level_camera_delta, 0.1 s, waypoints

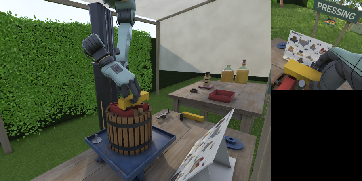R -28 176 547, 17 94 28, 71 8 -70, 30, tips 19 30 148, 30 80 150, 8 80 150, -13 51 67. Base. Camera 519, -1 26 97, 100 3 0

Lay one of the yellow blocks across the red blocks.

R499509502505499504486t502522494i498489497m499489496r500500500 B499500500
